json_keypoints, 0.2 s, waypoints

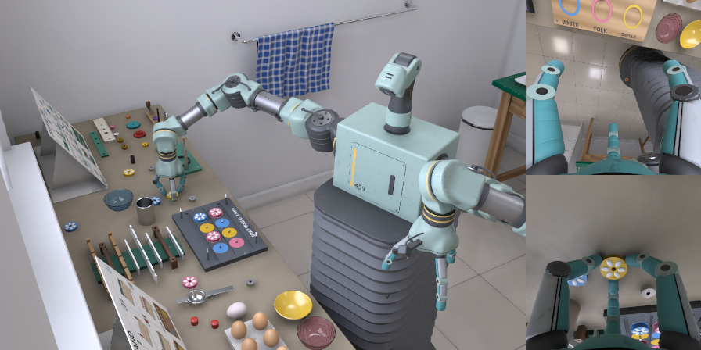R 242 -712 14, 0 0 -100, -49 87 0, 41, tips 0 -28 146, 25 14 146, -25 15 146. L 358 288 354, 0 0 -100, 34 -94 0, 142, tips 0 82 147, 71 -41 147, -71 -41 147. Base. Camera 1220 628 1200, -61 -56 -56, -67 74 -1
{"right": {"points": [241.9, -712.1, 134.4, 257.4, -739.1, 14.6, 227.3, -685.8, 14.3], "thumb": [0.0, -27.9, 146.2], "index": [24.8, 14.4, 146.1], "middle": [-25.4, 14.6, 146.1]}, "left": {"points": [358.2, 287.6, 474.5, 385.4, 211.6, 354.3, 330.3, 364.0, 354.6], "thumb": [0.0, 82.0, 146.6], "index": [71.1, -41.0, 146.5], "middle": [-71.1, -41.1, 146.5]}, "base": [0.0, 0.0, 0.000]}

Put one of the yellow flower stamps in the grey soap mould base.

{"right": {"points": [242.5, -712.3, 133.8, 257.6, -738.1, 14.0, 228.7, -687.0, 13.7], "thumb": [0.0, -27.0, 146.4], "index": [22.5, 13.2, 146.2], "middle": [-25.0, 14.4, 146.2]}, "left": {"points": [358.5, 287.3, 474.5, 385.7, 211.2, 354.3, 330.6, 363.7, 354.7]}}
